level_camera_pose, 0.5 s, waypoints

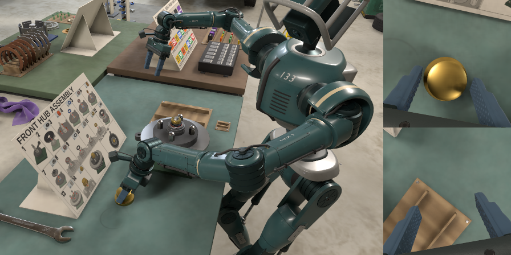R -126 647 1335, -26 94 -21, -61 1 79, 72. L -162 809 790, -40 91 10, 24 0 97, 64. Base. Camera 845, 3 57 82, 100 -6 0
R468662584474594479439501579072 L459702448460591510524500597064 B500500500

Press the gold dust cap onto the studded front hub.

L459703448460591510524500597035
